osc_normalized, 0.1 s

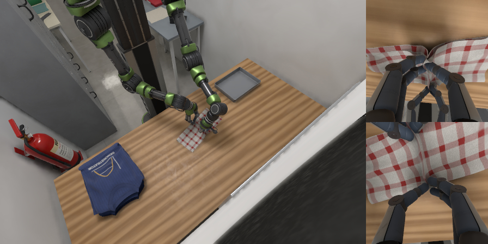R 503 24 49, 18 -3 -98, 0 -100 3, 0, tips 0 -5 143, 12 10 147, -12 12 144. L 605 38 51, -18 4 -98, 0 -100 -4, 0, tips 0 5 144, 12 -11 146, -12 -6 146. Base. Camera 1013 -329 1049, -46 25 -85, 58 81 -8

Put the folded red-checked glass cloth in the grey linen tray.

[0.000, 0.000, 0.000, 0.000, 0.000, 0.000, 0.47, 0.000, -0.017, 0.003, 0.000, 0.009, -0.001, 0.000, 0.000, 0.000, 0.000, 0.000, 0.000, 0.000, 0.000, 0.000, 1.00, 0.000, 0.000, 0.000, 0.000, 0.000, 0.000, 0.000, 0.000, 0.000, 0.000, 0.000, 0.000]
